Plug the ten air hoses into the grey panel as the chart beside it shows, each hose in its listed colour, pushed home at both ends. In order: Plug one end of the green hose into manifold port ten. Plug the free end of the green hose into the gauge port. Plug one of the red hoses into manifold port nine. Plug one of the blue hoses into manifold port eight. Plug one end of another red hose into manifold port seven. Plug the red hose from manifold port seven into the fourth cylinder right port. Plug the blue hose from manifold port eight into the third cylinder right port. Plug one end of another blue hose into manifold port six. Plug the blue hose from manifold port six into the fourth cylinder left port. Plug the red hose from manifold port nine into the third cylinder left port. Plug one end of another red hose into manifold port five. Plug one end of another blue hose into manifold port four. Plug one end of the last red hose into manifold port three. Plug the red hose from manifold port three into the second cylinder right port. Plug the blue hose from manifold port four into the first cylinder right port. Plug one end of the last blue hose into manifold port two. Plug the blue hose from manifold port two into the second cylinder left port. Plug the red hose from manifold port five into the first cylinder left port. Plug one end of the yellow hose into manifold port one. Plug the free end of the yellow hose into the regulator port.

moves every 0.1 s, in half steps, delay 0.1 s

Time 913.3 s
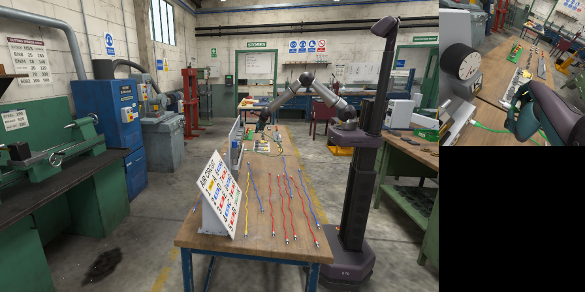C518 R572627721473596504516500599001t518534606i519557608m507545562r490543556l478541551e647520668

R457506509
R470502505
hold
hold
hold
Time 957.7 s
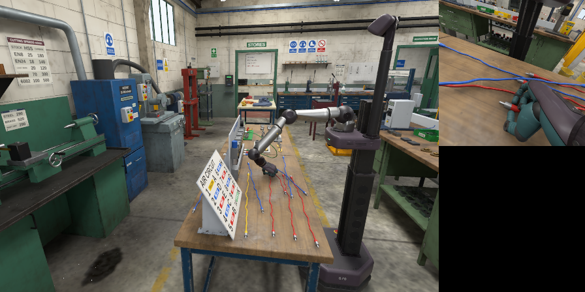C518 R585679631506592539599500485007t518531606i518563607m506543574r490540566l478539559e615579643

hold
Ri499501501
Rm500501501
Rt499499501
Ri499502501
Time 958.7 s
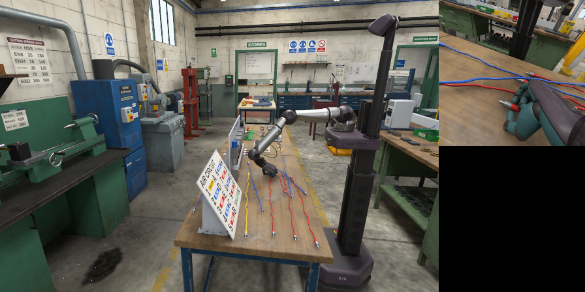C518 R585680631506592539599500485006t518532607i518562608m506544575r490540566l478539560e615579643

Ri500495500
Rt500500499i500498499m500500499r500500499
Rt500508495i501491494m500500497r500500497l501501498
Rt501516490i503485489
Rt502519489i504483489m500500497r500500497l501501497
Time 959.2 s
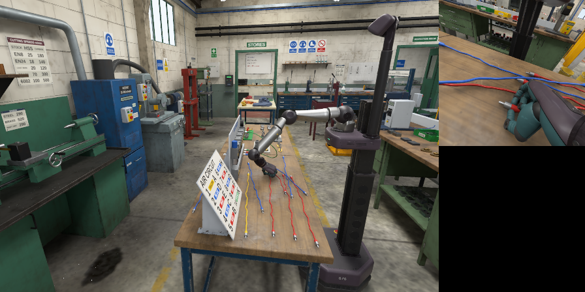C518 R585680631506592539599500485002t518534605i519558606m506544573r490540565l479539559e615580643

Rt502519490i504482490m500500497r500500497
Rm500500497r500500497l500500498
Rm500500497r500500497l500500498
Rt502519489m500500497r500500497l500500498
R502502501
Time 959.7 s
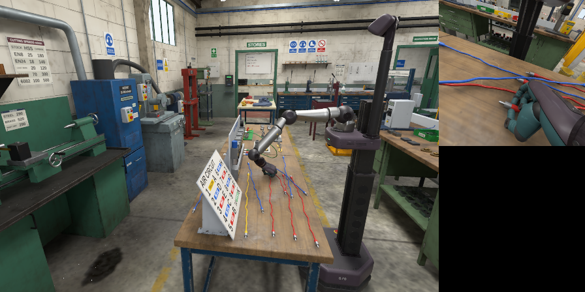C518 R585680631506592539599500485001t518535605i519557607m506544568r490540560l479540555e615580643

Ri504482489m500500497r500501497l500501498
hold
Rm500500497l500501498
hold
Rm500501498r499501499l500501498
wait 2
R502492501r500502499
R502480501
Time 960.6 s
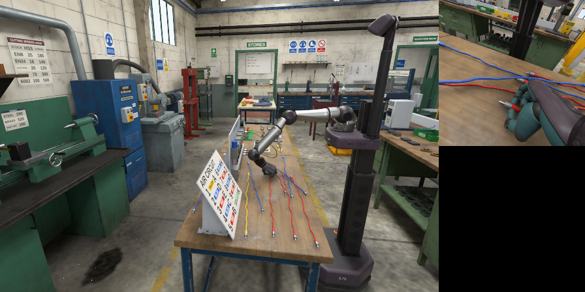C518 R585680631506592539599500485001t518535605i519557607m506545563r490542556l478542551e615580643

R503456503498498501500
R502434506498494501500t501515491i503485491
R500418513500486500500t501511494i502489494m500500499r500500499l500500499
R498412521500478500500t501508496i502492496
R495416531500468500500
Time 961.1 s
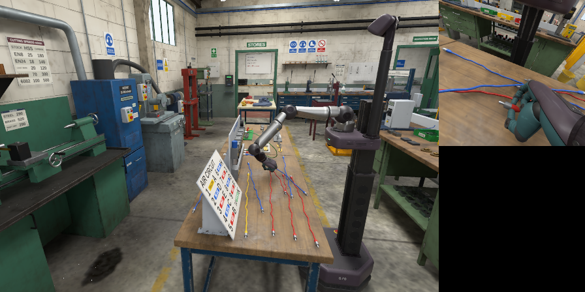C518 R585669632504592539599500490001t518535606i518557607m506545562r490543555l478542550e615572646

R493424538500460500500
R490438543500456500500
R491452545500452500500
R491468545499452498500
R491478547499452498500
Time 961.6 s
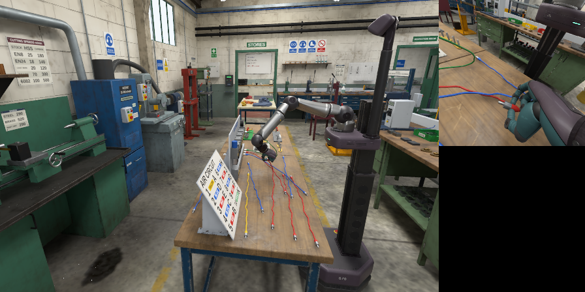C518 R582656640492592538598500519002t518535606i520558608m506545562r490543555l478542550e618557649

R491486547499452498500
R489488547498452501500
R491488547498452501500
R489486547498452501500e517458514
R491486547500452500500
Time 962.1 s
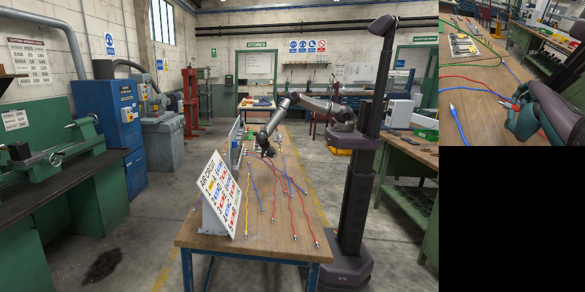C518 R579653649481593532586500552002t518535606i520558608m506545562r490543555l478542550e620549652

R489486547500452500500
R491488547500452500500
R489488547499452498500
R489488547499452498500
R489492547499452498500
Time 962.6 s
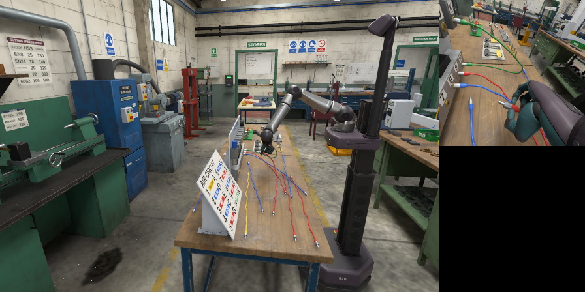C518 R576651658471593523563500578002t518535606i520558608m506545562r490543555l478542550e624540656

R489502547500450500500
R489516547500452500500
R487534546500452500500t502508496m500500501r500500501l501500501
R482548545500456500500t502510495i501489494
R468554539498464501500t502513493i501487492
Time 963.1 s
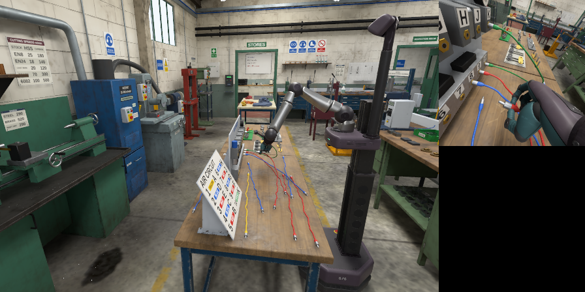C518 R573654667466593512532500595002t519534606i520558608m506545562r490543555l478542550e628536661

R454552535500472500500t502515493i502486491
R437542528500482500500t502517491i501484489
R429534522t502518490i502483488
R431522515t502519489i504482488
R441514512
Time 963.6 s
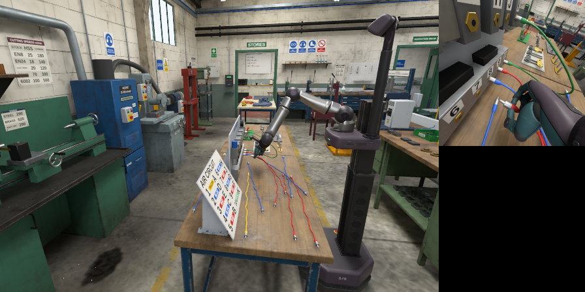C518 R563663673465594506517500599001t519535605i519557607m506545563r490543556l478542551e625544664

R456506507
R473502506
R486500502t502517490i504483489
Rt501513493i503487492m500500499r500501499
R500498500t501508496i502491495l500500499
